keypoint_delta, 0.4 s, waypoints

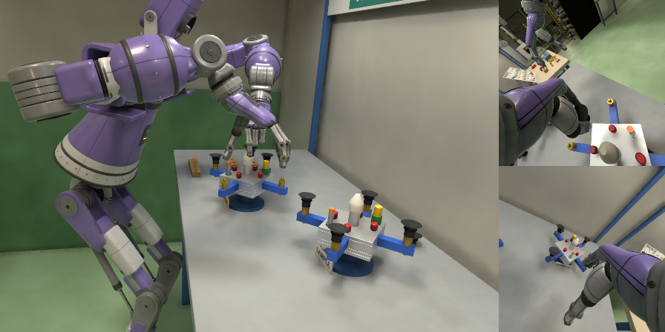R 25 218 734, 0 100 0, 99 0 -13, 96, tips 15 -12 123, 21 106 124, 4 106 125, -13 107 122. L 21 278 996, 0 100 0, 6 0 100, 8, tips 16 -30 123, 16 -61 125, 7 -44 63, -10 -43 56. Base. Camera 468, 2 31 95, 100 -6 0

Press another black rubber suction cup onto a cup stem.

R500500500t500500500r500500500 L437531462503500492495500509t501487497i502514495m500500500r500501501 B500500500
